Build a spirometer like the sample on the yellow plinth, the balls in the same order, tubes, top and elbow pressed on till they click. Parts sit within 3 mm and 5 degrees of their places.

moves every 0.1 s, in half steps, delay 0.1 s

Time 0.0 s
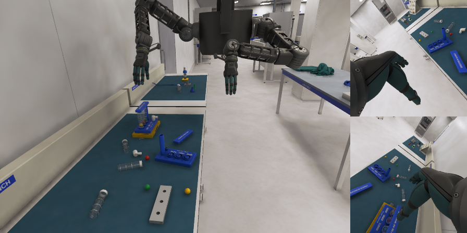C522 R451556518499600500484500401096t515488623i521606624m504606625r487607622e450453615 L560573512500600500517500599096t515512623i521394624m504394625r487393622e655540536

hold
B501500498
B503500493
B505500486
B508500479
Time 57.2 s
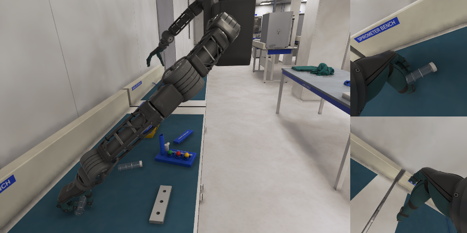C522 R454556651500600501401500516096t515488623i521606624m504606625r487607622e550453652 L408634383499599517599499511045t515483624i524423625m506423625r490460567e500534403

Lt500495500i500505500m500505500
hold
Li500505500m500505500
Lt500496500i500505500m500505500
Li500505500m500505500
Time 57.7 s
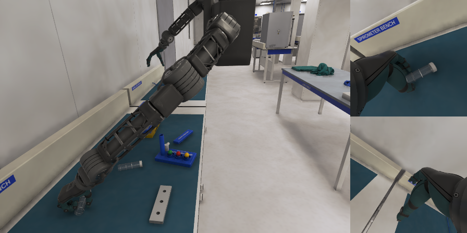C522 R454556651500600501401500516096t515488623i521606624m504606625r487607622e550453652 L408634383499599516599499511036t515479624i524428625m506428625r490460567e500534403

Lt500496500i500505500m500505500
Lt500496500i500505500m500505500
Lt500496500i500505500m500505500
Lt500501500i500501500m500502500
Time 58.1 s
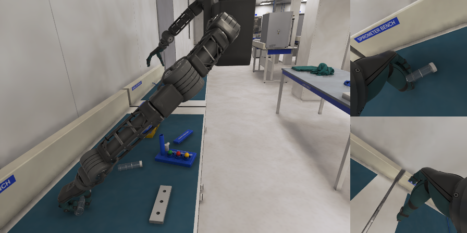C522 R454556651500600501401500516096t515488623i521606624m504606625r487607622e550453652 L408634383499599516599499511026t515475624i524434626m506434625r490460567e500534403

Lt500495499i499502499m500501499r500500499
Lt500490498i499503499m500502499r500500497
Lt501487497i499505498m500504498
L500498500m500505498r500500497
L500486500i499507498m500506498r500500497
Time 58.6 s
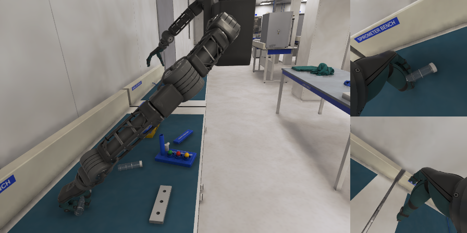C522 R454556651500600501401500516096t515488623i521606624m504606625r487607622e550453652 L408634383499599516599499511024t515474624i524435625m506434625r490460564e500534403

L500470500r500500497
L500446500498500501500r500500497
L503426505494504499500
L513420513487510499500t501488497r500499497
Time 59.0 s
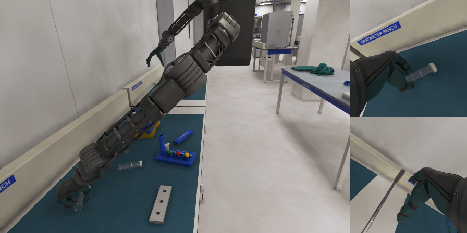C522 R454556651500600501401500516096t515488623i521606624m504606625r487607622e550453652 L408628383499599516599499510024t515474624i523435625m507435625r490460560e502529399

L521426520480514499500
L527432525477514498500
L528442532474516498500i500506499r500499498
L534456537474518498500
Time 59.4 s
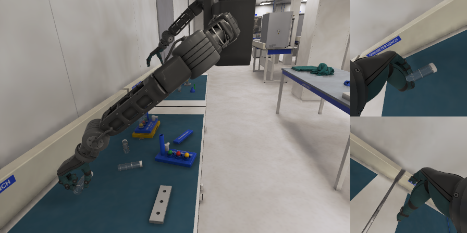C522 R454556651500600501401500516096t515488623i521606624m504606625r487607622e550453652 L411612386500600503600500502024t515474624i523435625m507435625r490459558e509513390

L539466541473518499500
L541468540472518502500
L548472547469520504500
L559482556465522505500
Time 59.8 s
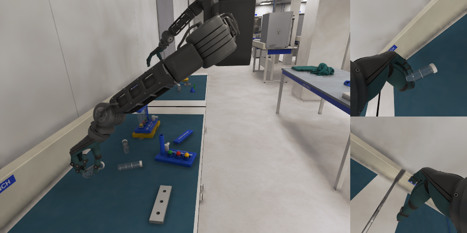C522 R454556651500600501401500516096t515488623i521606624m504606625r487607622e550453652 L419603393499599483599499489024t515474624i524435626m507435625r490458556e519507386

L568490565461524507500
L576498574456528510500
L586502582453532512500
L592504587451534516500
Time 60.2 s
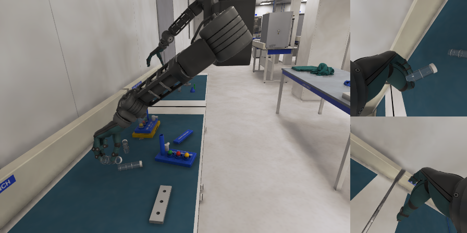C522 R454556651500600501401500516096t515488623i521606624m504606625r487607622e550453652 L432600405489590457596499472024t515474624i524435626m507435625r490458556e527503384

L595506588451534521500
L595506588452536525500
L595506588453536527500
L594508586453534531500e448558516
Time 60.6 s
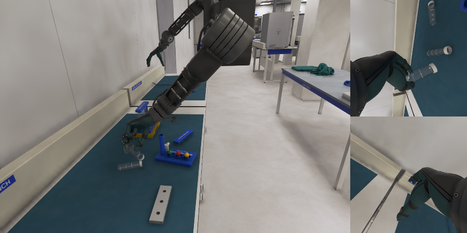C522 R454556651500600501401500516096t515488623i521606624m504606625r487607622e550453652 L451600423463567436586499450024t515474624i524435626m507435625r490458556e526505384

L595508584456534532500e435574529
L591506581460532534500e441590537
L585508576466530532500e467596537
L573508562477520523500e494586531
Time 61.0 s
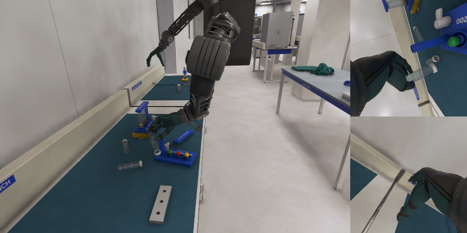C522 R454556651500600501401500516096t515488623i521606624m504606625r487607622e550453651 L470600441435535433572500430024t515474624i524435626m507435625r490458556e515520389

L556506547486512514500e507566524
L541506535491506508500e506550520
L533508531495504503500e508540516
L518514519497502502500
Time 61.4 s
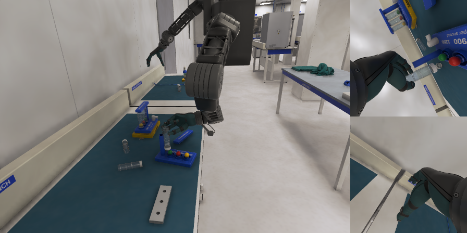C522 R454556651500600501401500516096t515488623i521606624m504606625r487607622e550453651 L483600452425518437564499423024t515474624i524435626m507435625r490458556e515534395

L507520507t502489497m499506498r500499500
L500514500
L500506500
hold
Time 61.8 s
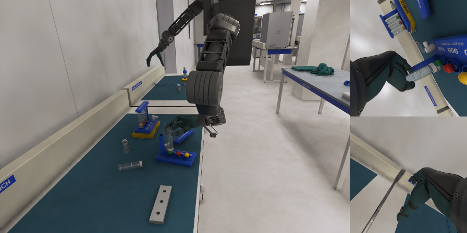C522 R454556651500600501401500516096t515488623i521606624m504606625r487607622e550453651 L485603455424517437563499423024t516474624i524435626m506435625r490457556e515539397

hold
Lm500505498r500502500
hold
hold
Lr500501501
hold
Lr500501501
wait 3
L498510504501500497500
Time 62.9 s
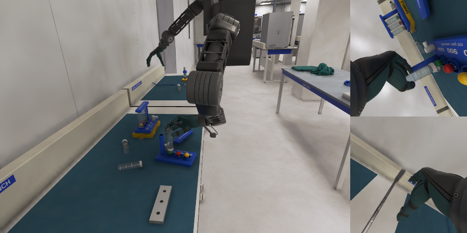C522 R454556651500600501401500516096t515488623i521606624m504606625r487607622e550453651 L485604455424517437563499423024t516474624i524435626m506435625r490460557e515539397

L496518505499500496500
L496524505
L498524501499500498500
L500524500
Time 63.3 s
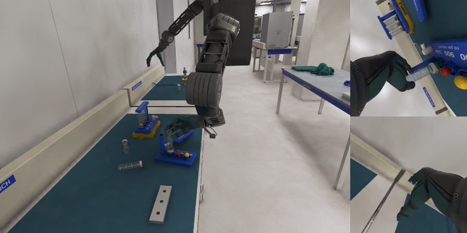C522 R454556651500600501401500516096t515488623i521606624m504606625r487607622e550453651 L485607456424518437563497423024t516474624i524435626m506435625r490460557e515541398

L500522500
L500520500
L500516500
L500510500
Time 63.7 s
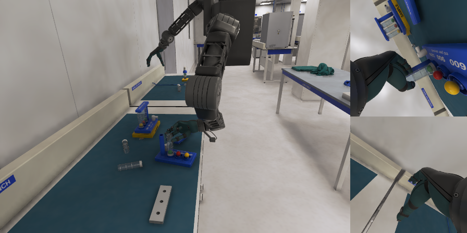C522 R454556651500600501401500516096t515488623i521606624m504606625r487607622e550453651 L485611456424518437563497423024t516474624i524435626m506435625r490460557e515543400

hold
hold
hold
Lt501494499i500503499m500503499r500501500
Lt501500500i500501500m500501500r500500501
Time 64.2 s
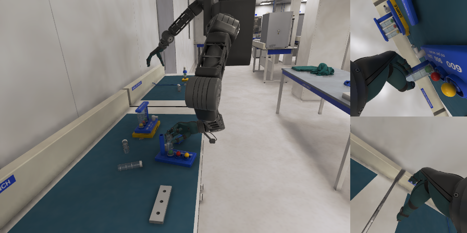C522 R454556651500600501401500516096t515488623i521606624m504606625r487607622e550453651 L485613456424518437563497423024t516474624i524435626m506435625r490460557e515544400

Lt500502500i500498500m500498500r500499500
Lt500504500i500495500m500495500r500499500
Lt500505500i500491500m500492500r500500502
Lt500503500i500493500r500501505
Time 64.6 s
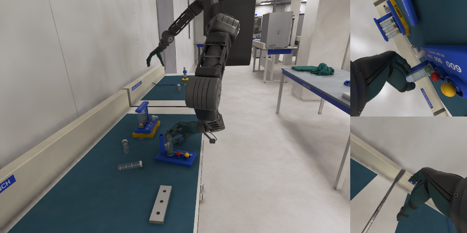C522 R454556651500600501401500516096t515488623i521606624m504606625r487607622e550453651 L485613456424518437563497423029t516477624i524433626m506433625r490460557e515544400

Li499497500r500501506
Lt499499500r500500505
L500494500r500499503
L500482500r500499502
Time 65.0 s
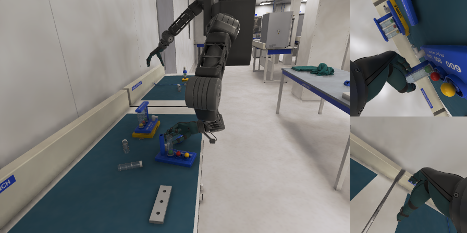C522 R454556651500600501401500516096t515488623i521606624m504606625r487607622e550453651 L485613456424518437563497423038t515480624i524427626m506427625r490461564e515544400

L500470500
L498460501r500500501
L498460501
L500466500
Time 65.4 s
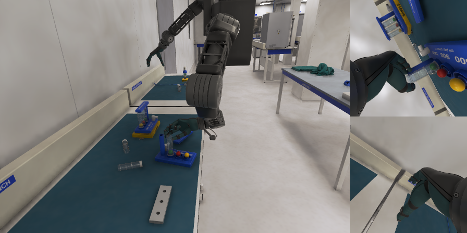C522 R454556651500600501401500516096t515488623i521606624m504606625r487607622e550453651 L485607456424518437563497423037t515479624i523427626m506427625r490460566e515541398

L500478500
hold
L500498500
hold
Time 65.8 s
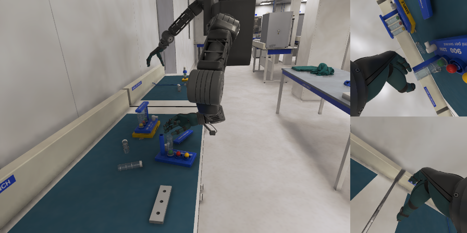C522 R454556651500600501401500516096t515488623i521606624m504606625r487607622e550453651 L485602456424518437563497423037t515479624i523427626m506427625r490460566e516538396

hold
hold
L500488500
L500476500
L500466500
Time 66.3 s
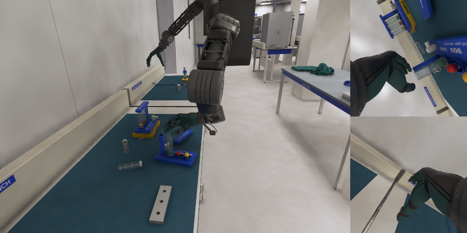C522 R454556651500600501401500516096t515488623i521606624m504606625r487607622e550453651 L485601456424518437563497423037t515479624i523427626m506427625r490460566e516538396

L500462500
L500466500e498478489
L500474500
L500484500
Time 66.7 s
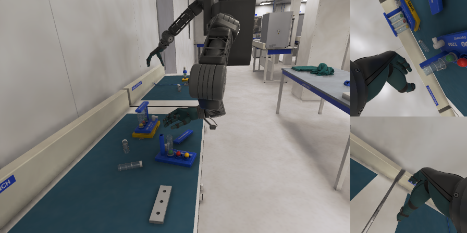C522 R454556651500600501401500516096t515488623i521606624m504606625r487607622e550453651 L485594456424518437563497423037t515479624i523427626m506427625r490460566e517534394

hold
hold
hold
B500496500
B500484500
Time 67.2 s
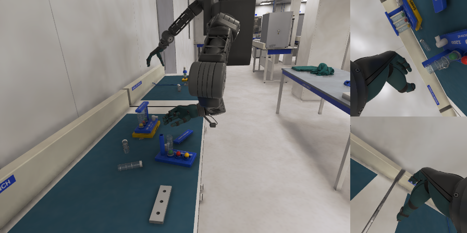C522 R454556651500600501401500516096t515488623i521606624m504606625r487607622e550453651 L485592456424518437563497423037t515479624i523427626m506427625r490460566e517532393

B500468500
B501454500
B501447500
B500447500
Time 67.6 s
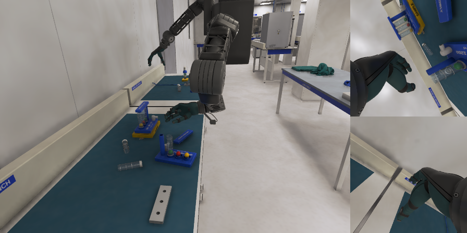C522 R456556662500600501401500516096t515488623i521606624m504606625r487607622e551453663 L487592467424518437563497423037t515479624i523427626m506427625r490460566e518532405

B500455500
B500468500
B500486500
hold
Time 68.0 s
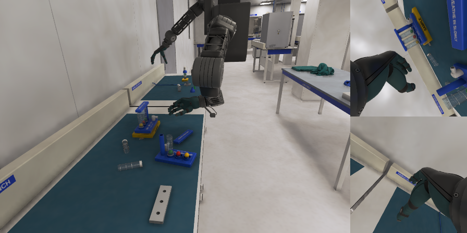C522 R459556682500600501401500516096t515488623i521606624m504606625r487607622e555453682 L490592487424518437563497423037t515479624i523427626m506427625r490460566e521532424

hold
hold
hold
hold
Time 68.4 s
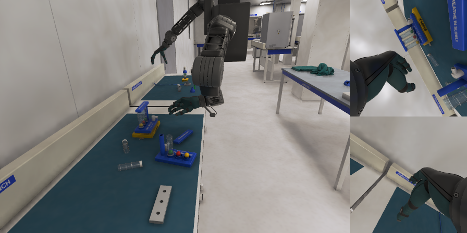C522 R459556681500600501401500516096t515488623i521606624m504606625r487607622e555453682 L490592486424518437563497423037t515479624i523427626m506427625r490460566e522532424

hold
L490500499t500510500i500490500m500490500
L479500497503498498500
L462506494509490489500
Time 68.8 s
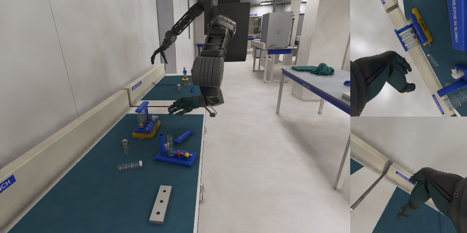C522 R459556681500600501401500516096t515488623i521606624m504606625r487607622e555453682 L489592486424518437563497423041t515481624i523425626m506424625r490460566e521532424

L448514491520484479500
L440516492530476470500
L438514491540468463500
L440514492546466462500
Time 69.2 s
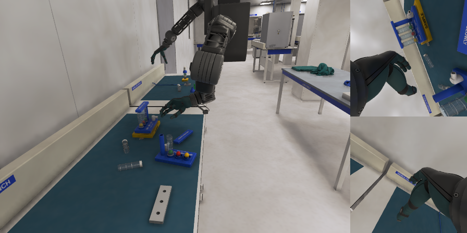C522 R459556681500600501401500516096t515488623i521606624m504606625r487607622e555453682 L479595485435536433571498430057t515489624i523417626m506417625r490460566e520528423

L441514491549466465500
L442516488551464468500
L442516486553464472500
L442516486555466475500
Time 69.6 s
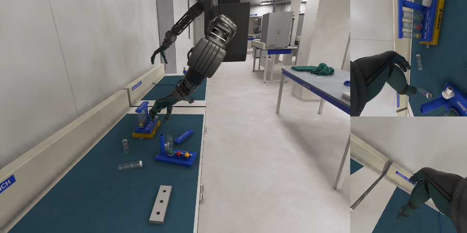C522 R459556681500600501401500516096t515488623i521606624m504606625r487607622e555453682 L468600483466572439586498450057t515489624i523417626m506417625r490460566e519520421

L444518485557466477500
L441520484559466480500
L443520483560464486500
L444520482561464490500
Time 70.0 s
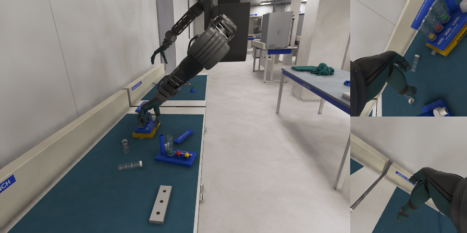C522 R459556681500600501401500516096t515488623i521606624m504606625r487607622e555453682 L456605481492595468596498472057t515489624i523417626m506417625r490460566e521513418

L444520482559466494500
L444522482559466499500
L447524482559466502500
L450526483558466504500
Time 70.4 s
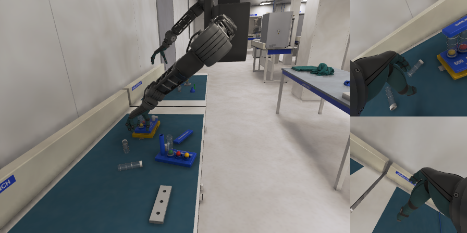C522 R459556681500600501401500516096t515488623i521606624m504606625r487607622e555453682 L445610478500599510600500498057t515489624i523417626m506417625r490460566e522511418

L454524485556468508500
L458522487548472511500
L462522490543476510500
L460524491534480508500
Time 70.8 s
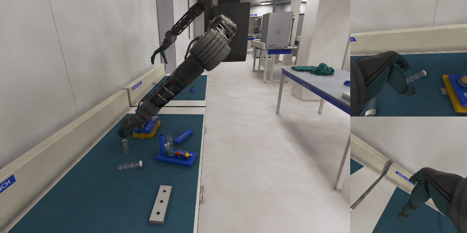C522 R459556681500600501401500516096t515488623i521606624m504606625r487607622e555453682 L435614477489588547598501521057t515489624i523417626m506417625r490460566e522516419

L461524492523484506500
L469524494513490506500
L483524497
L496522498
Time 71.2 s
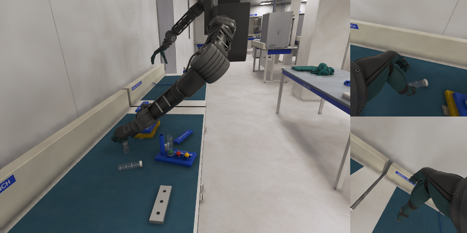C522 R459556681500600501401500516096t515488623i521606624m504606625r487607622e555453682 L427619475480577561595500531057t515489624i523417626m506417625r490460566e523527421

hold
hold
hold
Lt500498500i500501500m500501500
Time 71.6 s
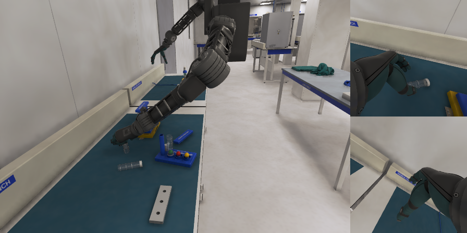C522 R459556681500600501401500516096t515488623i521606624m504606625r487607622e555453682 L426622475479577561595501532057t515489624i523417626m506417625r490460566e523530422

Lt500495500i500505500m500505500
hold
Lt500499500i500501500m500501500
Lt500495500i500502500m500502500r500500499
Lt500501500i500501500m500501500r500499500
Lt500496500i500503500m500503500r500500499
L500508500t500501500i500501500m500501500r500500501
